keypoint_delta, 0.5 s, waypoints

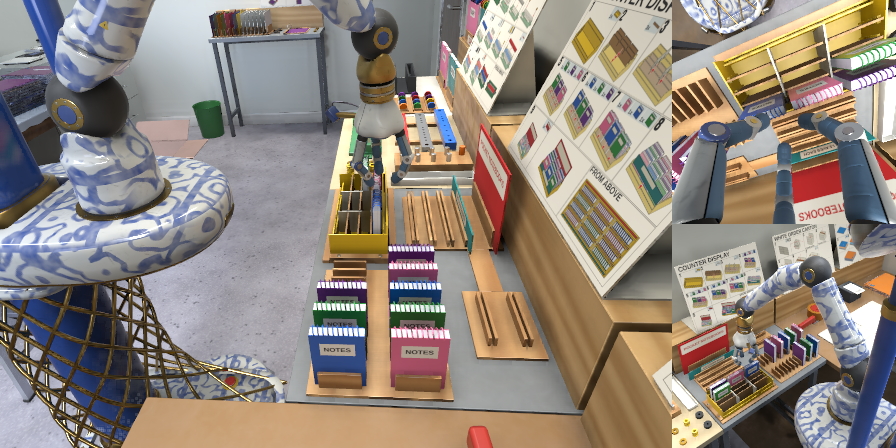R 64 366 721, 4 100 4, 82 -6 57, 37, tips 0 -27 147, 23 14 147, -23 14 147. Base. Camera 507, -3 55 83, 100 6 0

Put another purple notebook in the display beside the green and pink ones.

R530501358522497470458502515t500500500i500500500m500500500
